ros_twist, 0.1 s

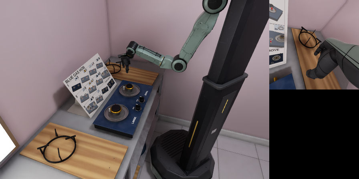R 554 280 128, -1 0 -100, 98 -19 -1, 45, tips 20 12 149, 19 100 150, 8 52 90, -13 49 80. Base. Camera -555 878 865, 67 -42 -61, -52 -85 1

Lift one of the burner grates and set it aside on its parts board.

twist: {linear: {x: 0.231, y: 0.039, z: -0.009}, angular: {x: 0.00, y: 0.00, z: 0.00}}
gripper: {position: 0.046}
thumb: {thumb_x: 0.000, thumb_y: 0.000, thumb_z: 0.000}
index: {index_x: 0.000, index_y: 0.000, index_z: 0.000}
middle: {middle_x: 0.000, middle_y: 0.000, middle_z: 0.000}
ring: {ring_x: 0.000, ring_y: 0.000, ring_z: 0.000}
cmd_vel: {linear: {x: 0.000, y: 0.000}, angular: {z: 0.00}}
